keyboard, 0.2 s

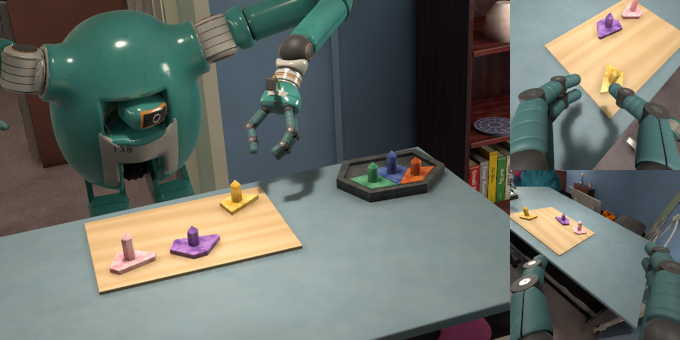R -637 573 1533, 68 31 -67, -60 -31 -74, 126, tips 0 -75 146, 12 74 147, -12 74 147. L -35 680 1547, -34 68 -64, -88 -1 47, 37, tips 0 27 146, 12 -27 147, -12 -26 147. Base. Camera 799, -4 43 90, 100 9 0

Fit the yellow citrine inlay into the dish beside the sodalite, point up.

L> a29 f6 s4 e7
